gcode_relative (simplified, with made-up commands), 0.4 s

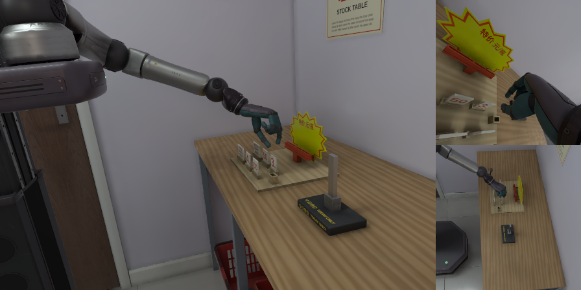R 595 106 877, 13 -36 -92, 92 -31 25, 6, tips 15 32 125, 16 62 125, 6 44 74, -10 40 66, -22 39 59. Camera 277 -696 1141, 17 94 -29, 97 -21 -10

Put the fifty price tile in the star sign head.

G91 G1 X2.5 Y50.2 Z-17.1 A-6.6 B7.9 C10.9 S5.7
